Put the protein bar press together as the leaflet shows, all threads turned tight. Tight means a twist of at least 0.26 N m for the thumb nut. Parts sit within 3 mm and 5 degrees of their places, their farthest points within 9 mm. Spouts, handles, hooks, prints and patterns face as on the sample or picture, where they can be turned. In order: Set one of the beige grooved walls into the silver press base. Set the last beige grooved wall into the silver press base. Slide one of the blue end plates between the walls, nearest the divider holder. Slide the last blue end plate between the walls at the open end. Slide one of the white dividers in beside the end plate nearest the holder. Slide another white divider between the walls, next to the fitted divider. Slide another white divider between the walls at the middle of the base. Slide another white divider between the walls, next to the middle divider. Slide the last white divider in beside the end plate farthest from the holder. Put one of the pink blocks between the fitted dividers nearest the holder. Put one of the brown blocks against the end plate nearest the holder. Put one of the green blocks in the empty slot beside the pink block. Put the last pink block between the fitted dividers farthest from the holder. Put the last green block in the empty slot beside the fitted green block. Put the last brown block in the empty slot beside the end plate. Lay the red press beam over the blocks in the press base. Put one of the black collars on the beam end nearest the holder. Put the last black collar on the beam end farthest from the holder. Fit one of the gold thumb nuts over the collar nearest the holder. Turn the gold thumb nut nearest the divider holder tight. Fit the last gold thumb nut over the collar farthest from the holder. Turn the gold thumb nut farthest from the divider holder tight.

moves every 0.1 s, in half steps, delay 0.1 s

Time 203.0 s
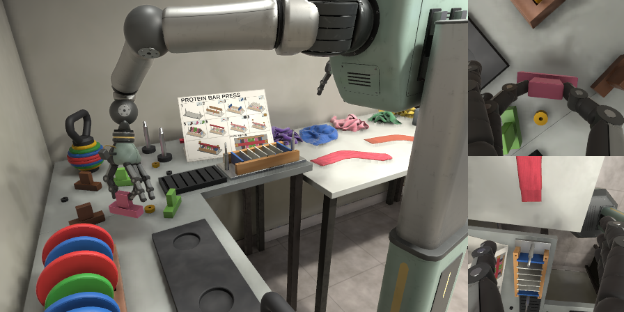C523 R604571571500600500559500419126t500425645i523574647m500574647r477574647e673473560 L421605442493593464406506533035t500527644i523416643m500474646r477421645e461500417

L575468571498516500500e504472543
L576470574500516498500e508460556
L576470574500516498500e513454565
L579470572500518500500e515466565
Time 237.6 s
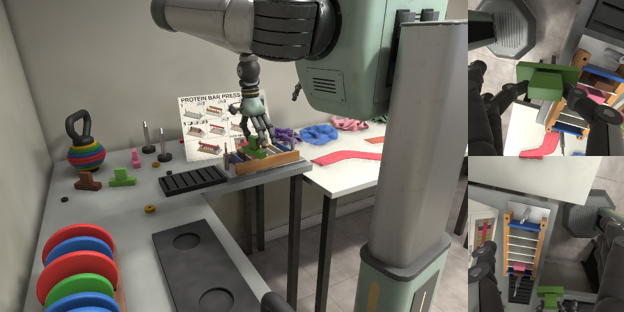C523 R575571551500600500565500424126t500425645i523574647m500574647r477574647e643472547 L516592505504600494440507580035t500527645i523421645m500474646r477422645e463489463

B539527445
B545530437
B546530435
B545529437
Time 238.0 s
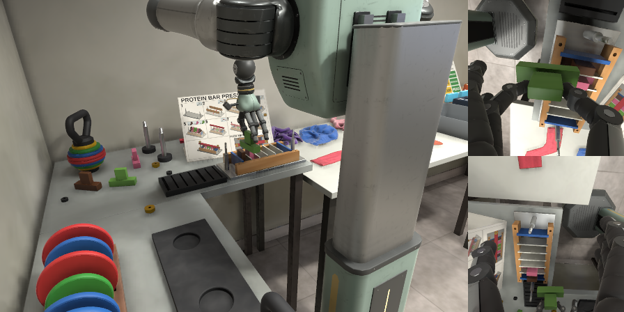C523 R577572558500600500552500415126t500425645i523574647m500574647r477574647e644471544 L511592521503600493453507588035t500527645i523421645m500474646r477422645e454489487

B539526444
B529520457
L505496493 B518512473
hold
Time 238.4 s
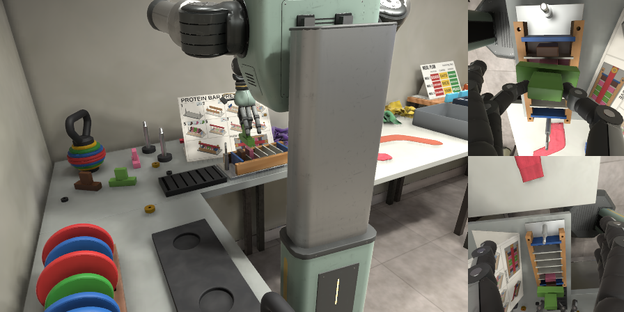C523 R581572566500600500537500407126t500425645i523574647m500574647r477574647e646472539 L510592540502600493468508595035t500527645i523421645m500474646r477422645e448489516

hold
hold
hold
hold
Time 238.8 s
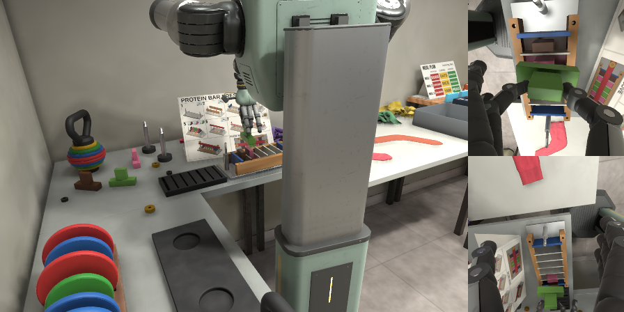C523 R583571565500600500536500407126t500425645i523574647m500574647r477574647e646471539 L511592541502600493470507595035t500527645i523421645m500474646r477422645e448489519

hold
hold
hold
hold
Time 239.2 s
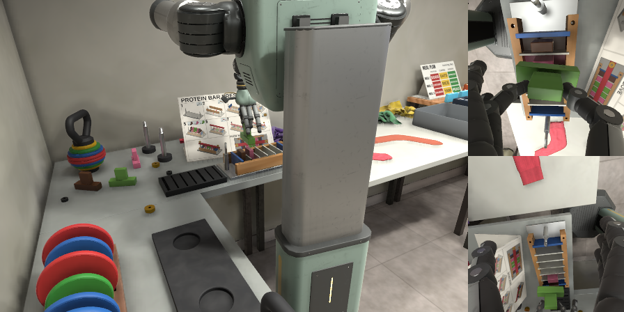C523 R582572566500600500536500407126t500425645i523574647m500574647r477574647e645472539 L511592542502600493470507595035t500527645i523421645m500474646r477422645e448489519

hold
L507500497500498500500
L514506500500496500500
L526512502500490500500
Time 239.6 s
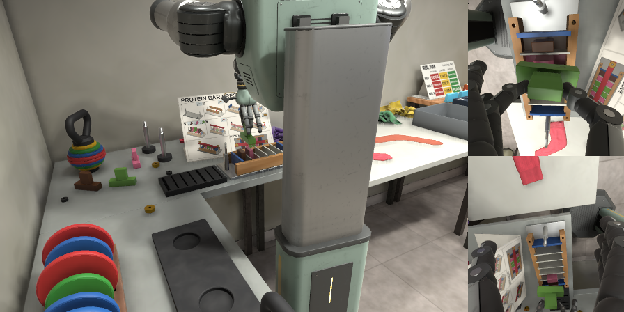C523 R583571566500600500536500407126t500425645i523574647m500574647r477574647e646472539 L512592541502600493469507595035t500527645i523421645m500474646r477422645e449490520

L538516499500486498500
L540524500502486498500
L531530498502488500500
L514528498
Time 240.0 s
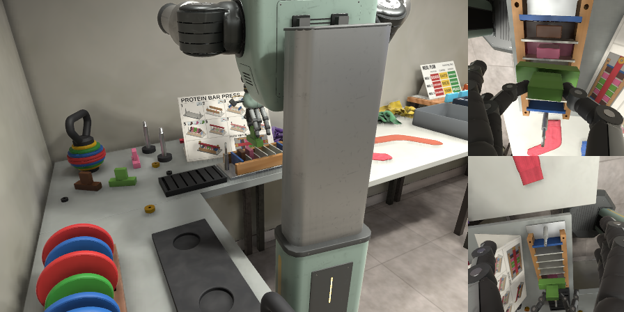C523 R582572566500600500536500407126t500425645i523574647m500574647r477574647e646472539 L519596542503600493461507592035t500527645i523421645m500474646r477422645e454494523

L505520497
L498510498
hold
hold
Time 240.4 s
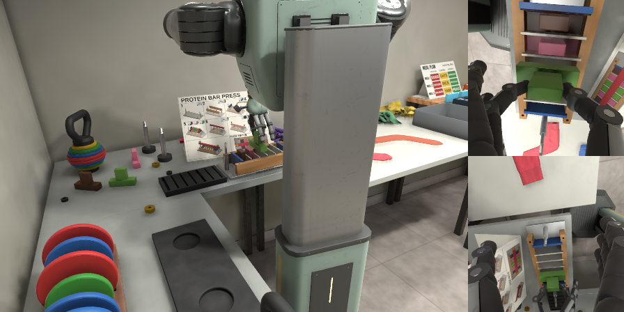C523 R582571566500600500536500407126t500425645i523574647m500574647r477574647e646471539 L522601543503600494459507591035t500527645i523421645m500474646r477422645e457497524

hold
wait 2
L496506499
L494516501502498502500
L494518499
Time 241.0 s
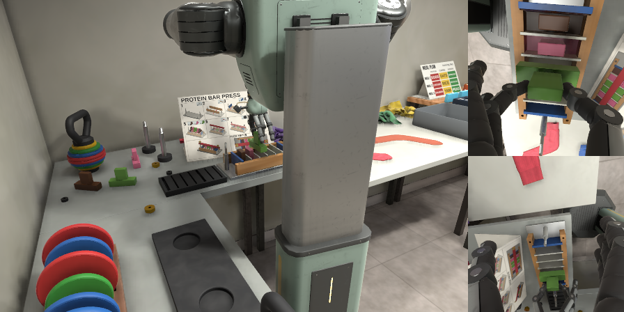C523 R583571566500600500536500407126t500425645i523574647m500574647r477574647e646472539 L521602543503600494459507591035t500527645i523421645m500474646r477422645e457498524

L496518497
L498522498500500500500
L500530498
L501540496
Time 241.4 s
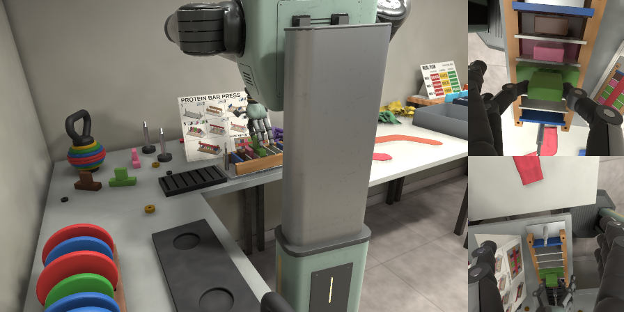C523 R582571566500600500536500407126t500425645i523574647m500574647r477574647e646472539 L521607543502600494458506591035t500527645i523421645m500474646r477422645e458501524

L498544498
L498536498
L498522498
hold
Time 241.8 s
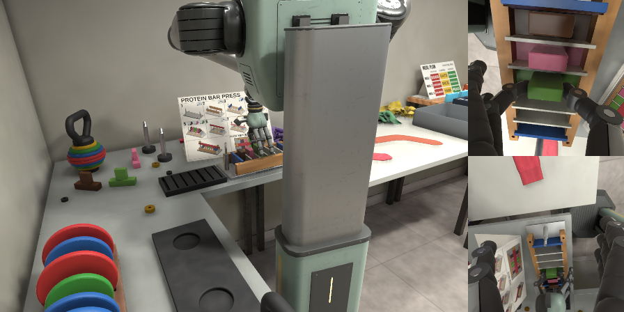C523 R583572566500600500536500407126t500425645i523574647m500574647r477574647e646472539 L521616543502600494458506591035t500527644i523421645m500474646r477422645e460507524

L498502498t500475490i500501500m500539481
L498500498t500491498m500515496
Lt500501500i500499500m500500501
Li500499500
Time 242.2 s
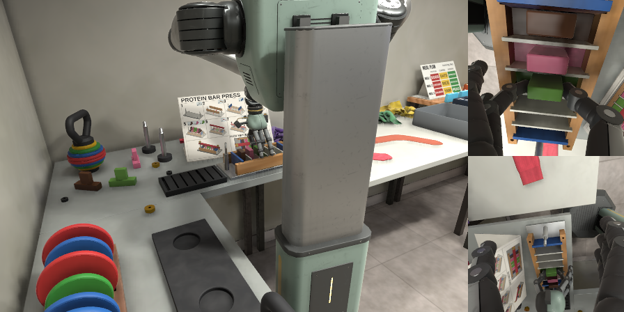C523 R583571566500600500536500407126t500425645i523574647m500574647r477574647e646472539 L521617543502600494458506591037t500528645i523421645m500473647r477422645e460508524

Lt500501500m500500499
Lm500500499
Lt500503500m500498499
Lt500507500i500492496m500494500r500492496
Lt500509500i500487492m500493500r500484491
Lt500506500i500486492m500495500r500484490
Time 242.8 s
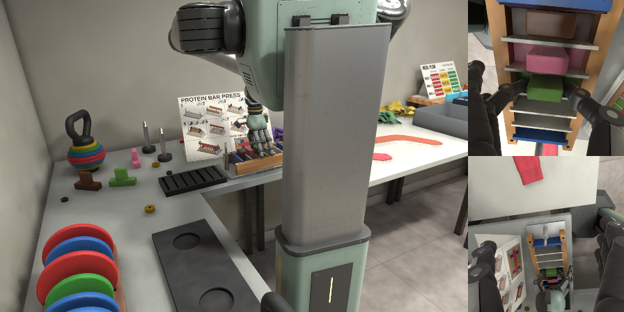C523 R583571566500600500536500407126t500425645i523574647m500574647r477574647e646472539 L521617543502600494458506591047t500532645i523417643m500468647r477418643e460508524

Lt500503500i500488492m500498500r500485490
Li500489492
Li500493494r500493495
Li500495495r500496497
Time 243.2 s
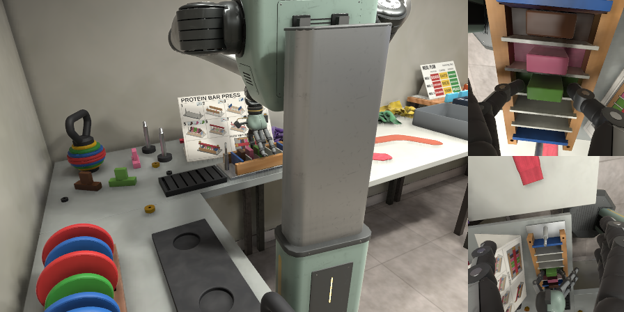C523 R583571566500600500536500407126t500425645i523574647m500574647r477574647e646472539 L521617543502600494458506591054t500536645i523401633m500465647r477401632e460508524

Li500497497
Li500497498
Li500498498
R498498498 L498496498i500496497
R504498503500498500500 L498486498
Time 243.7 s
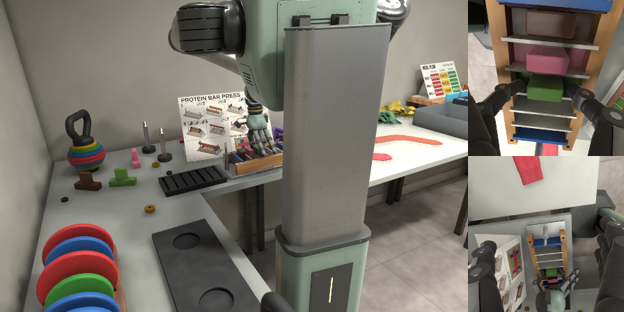C523 R583571566500600500536500407126t500425645i523574647m500574647r477574647e646472539 L521617543502600494458506591054t500536645i523400631m500465647r477398630e460508524

R511496508 L496472497500498500500t500501500e496476499
R524496516500496500500 L486462498500488500500
R537496526500494500500 L474456498500476500500
R542498530500494500500 L466456499498468500500
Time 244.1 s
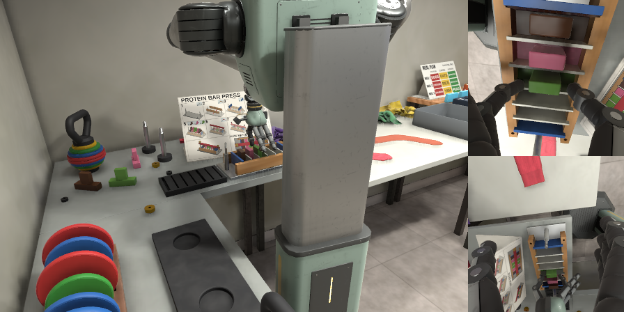C523 R585571568500600500537500407126t500425645i523574647m500574647r477574647e647472538 L520612543502600494455506589054t500537645i523398630m500465647r477398630e458504524

R538498530500494498500 L461458502498464502500
R529498522 L455464504498462502500
R516496512502498500500 L451472503498464500500
R507496505 L447476502500462500500
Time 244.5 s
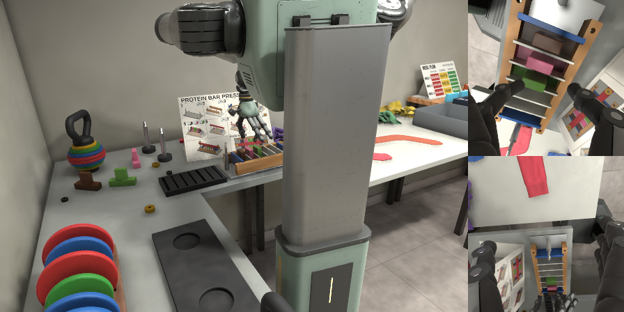C523 R594571575500600499541499409126t500425645i523574647m500574647r477574647e651474536 L512603544503600494433506574054t500537645i523399630m500465647r477398630e449500521

L445478502500462502500
L443480504498462502500
L443482504498464500500
L441484506498464500500
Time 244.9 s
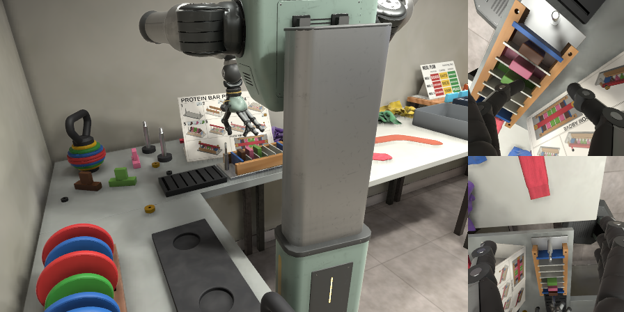C523 R595571576500600500542500409126t500425645i523574647m500574647r477574647e652474536 L500599545504600494415506552054t500537645i523399630m500465647r477398630e439498515

L441484504498462500500e464488473
L441486504500462502500e469482475
L439486503500464502500e469474473
L439486505498464500500e468480471
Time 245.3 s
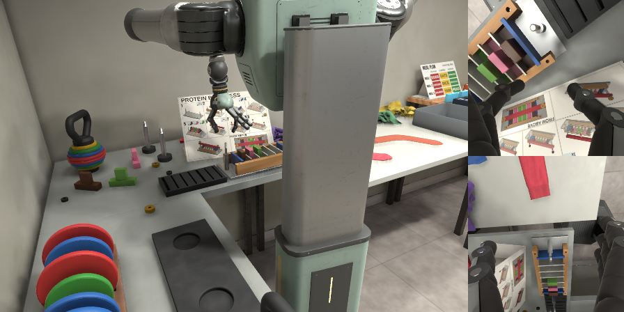C523 R595571576500600500541500409126t500425645i523574647m500574647r477574647e652474536 L487596546505600495404506526054t500537645i523399630m500465647r477398630e430496509

L439484505498462500500e466488469
L439486505498462500500
L439488503498464500500
L439488505500464500500
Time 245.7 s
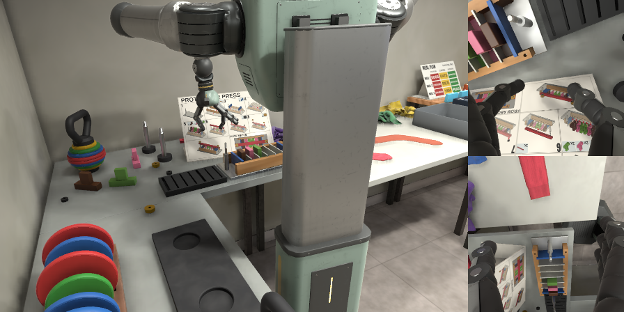C523 R595571576500600500541500409126t500425645i523574647m500574647r477574647e652474536 L474593548507600495400507498054t500537645i523399630m500465647r477398630e422492501

L439488505500464500500
L439488503498464500500
L439488503498462500500
L439490505498462500500
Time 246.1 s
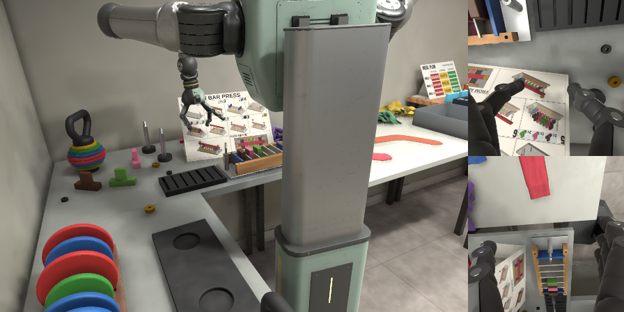C523 R595571576500600500541500409126t500425645i523574647m500574647r477574647e652474536 L461590549508600496405507470054t500537645i523399630m500465647r477398630e416493494

L439490505498462500500
L441492506500464500500
L441492506500464500500e488498482
L441494504498464500500e490496484
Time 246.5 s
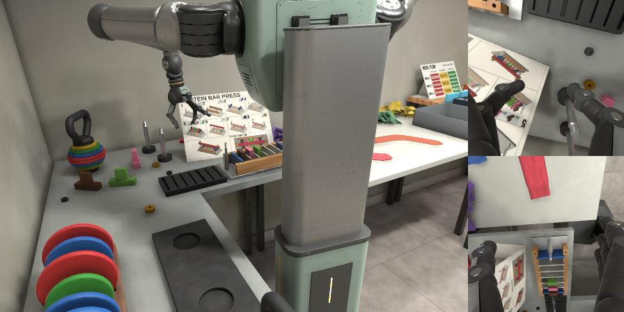C523 R595571576500600500541500409126t500425645i523574647m500574647r477574647e652474536 L447588551510600498417507444054t500537645i523399630m500465647r477398630e411494488

L441494504500464498500
L441496506500462498500
L441498506500462500500
L441500506498464500500
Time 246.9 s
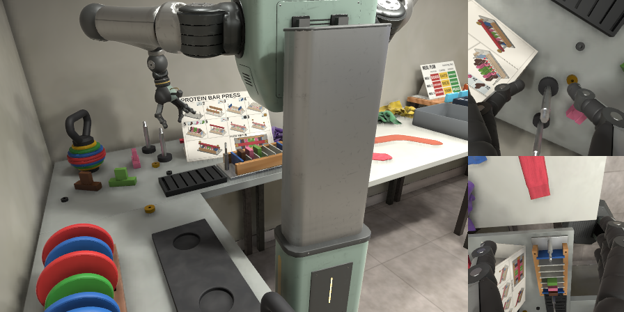C523 R594571576500600500541500409126t500425645i523574647m500574647r477574647e652474535 L434588552511599500436507424054t500537645i523399630m500465647r477398630e409494483

L441500506498464498500
L443504504500462498500
L443506504500462500500
L443508504500464500500
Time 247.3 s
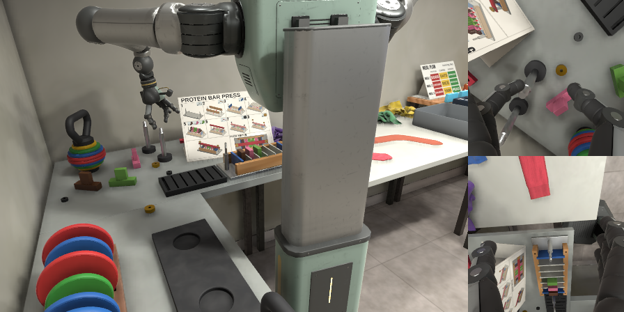C523 R594571576500600500541500409126t500425645i523574647m500574647r477574647e652474535 L421588554512599503460507409054t500537645i523399630m500465647r477398630e407496481

L445512506500464500500
L445518506500462500500e505510509
L445522506500462498500e505510511
L447528504500464498500
